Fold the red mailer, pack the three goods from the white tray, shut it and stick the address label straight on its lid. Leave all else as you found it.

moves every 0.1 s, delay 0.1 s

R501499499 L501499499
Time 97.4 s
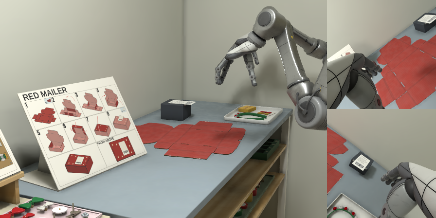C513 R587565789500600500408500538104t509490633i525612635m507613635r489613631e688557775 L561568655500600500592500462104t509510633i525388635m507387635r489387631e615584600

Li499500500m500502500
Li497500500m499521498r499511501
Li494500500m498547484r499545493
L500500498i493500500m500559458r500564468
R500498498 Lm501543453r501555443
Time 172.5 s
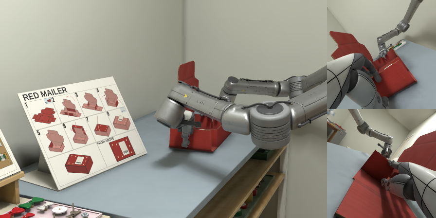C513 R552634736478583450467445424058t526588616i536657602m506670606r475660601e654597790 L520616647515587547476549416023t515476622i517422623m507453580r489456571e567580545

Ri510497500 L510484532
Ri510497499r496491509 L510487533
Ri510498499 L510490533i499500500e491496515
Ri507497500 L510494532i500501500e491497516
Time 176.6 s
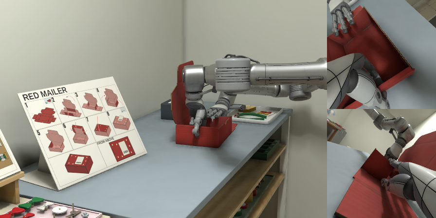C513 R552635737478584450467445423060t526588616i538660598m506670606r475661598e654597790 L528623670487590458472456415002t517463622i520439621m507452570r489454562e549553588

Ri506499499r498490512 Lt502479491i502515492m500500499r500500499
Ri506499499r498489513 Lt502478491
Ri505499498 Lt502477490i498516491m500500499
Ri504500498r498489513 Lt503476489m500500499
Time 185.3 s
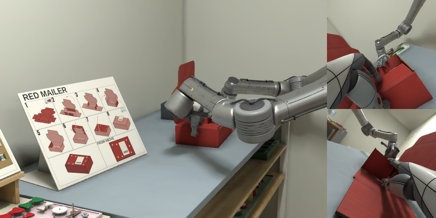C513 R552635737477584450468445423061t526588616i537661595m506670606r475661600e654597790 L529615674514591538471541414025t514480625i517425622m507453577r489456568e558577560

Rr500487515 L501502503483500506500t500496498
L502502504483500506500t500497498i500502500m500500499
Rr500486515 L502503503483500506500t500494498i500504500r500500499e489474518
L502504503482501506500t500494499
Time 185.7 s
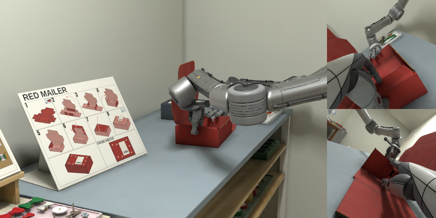C513 R552635737477584450468445423061t526588616i538661595m506670606r475660600e654597790 L529617674508598518469520407023t515479623i518428622m507453576r489456568e554567565

L501504502482501507500t500494499m500500499r500500498
L501504502483500507500t500494499i501504499m500500498
L501505502483500506500t500495499m500500497r500499497
L501506502483500506500t500497500i500502500m500500497
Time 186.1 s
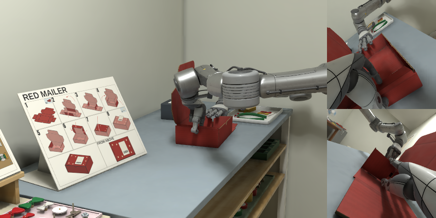C513 R552635737477584450468445423061t526588616i538661595m506670606r475659602e654597790 L529619674498600491468491406018t515476622i519431622m507453573r489455565e551559574

Rr500489513 L502507501483501506500t500498500i500500501
L502509501483502506500i499498501m500500501r500500501
L502511500483502506500t500499500r500501502
L503511500483502506500i500498501m500500503r500501503e496490530
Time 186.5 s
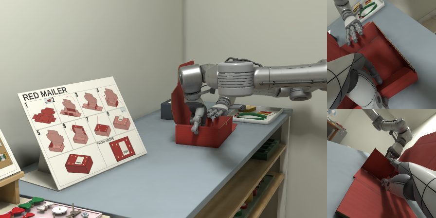C513 R552635737477584450468445423061t526588616i538661595m506670606r475661599e654597790 L529622673490594468468466411019t515476622i518430622m507453574r489456566e549554584

Rr500487515 L503510499485503506500m500500503
Ri502500499 L501506499491502504500i500499501r500500502
Rr500486515 Lm500500502r500500502
Lm500500502
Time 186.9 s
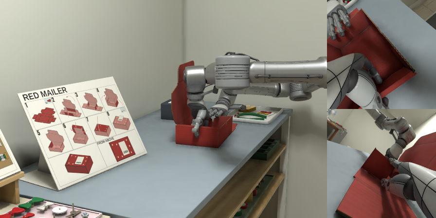C513 R552635737477584450468445423061t526588616i538661595m506670606r475660600e654597790 L529624672485589458468455416020t515477622i518429623m507453576r489456568e548551591

Lt500499500r500500502
hold
Lm500500501
Lt500497499i500503499
Rr500489513 L500499498t500489498i501511496m500500499r500500498
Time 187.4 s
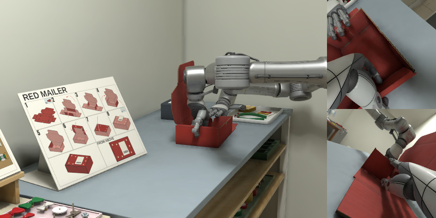C513 R552635737477584450468445423061t526588616i537661595m506670606r475659602e654597790 L529624672485590458468455416020t515476622i518429623m507453578r489456570e548552591

L500499497t501482495i503517492m500500497r500500497
L499498496t501482496i503516493
L499498497t501481495i502513495m500500497r500500497
L500498498t500482496i501509498m500500497r500500497
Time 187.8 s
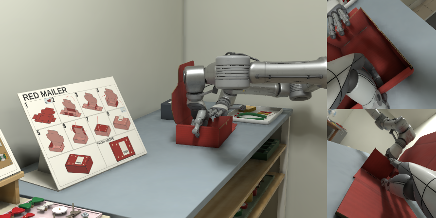C513 R552635737477584450468445423061t526588616i538661595m506670606r475661600e654597790 L529623671485590458468456416002t517466621i520442618m507453575r489456566e548551589

L500498498t500483495i501510497m500500497
Rr500486515 Lt500481494i502512495m500500497r500499497
Lt501480492i503515493m500500497
Ri502500498r500486515 L500500498t501479492i503516492m500500497r500499498
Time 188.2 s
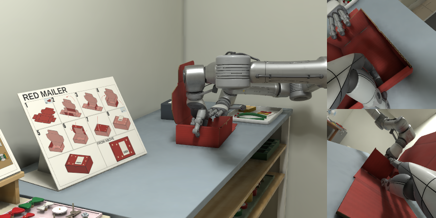C513 R552635737477584450468445423061t526588616i538661595m506670606r475659601e654597790 L529623671485590459468456416002t517465622i521442620m507453571r489455563e548551589

Ri502500498 L500500498t501479491i502518491m500499497r500499498
Ri502500498 Lt501478491
Ri502500499r500488513 L499500497t501478491
Lt501478491r500499499
Rr500489513 Lt501478491i504518490
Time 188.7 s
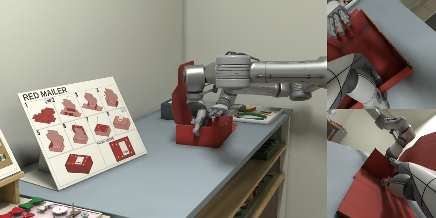C513 R552635737477584450468445423061t526588616i538661595m506670606r475659601e654597790 L529623671485590459467456416002t517465623i520442620m507452568r489454561e548551589

L499500497t501478490
Lt501478490
Lt501478490i504518489
Lt501478490
Lt500486495i502512494
Rr500486516 L498501498500499500500t500497499i501503499
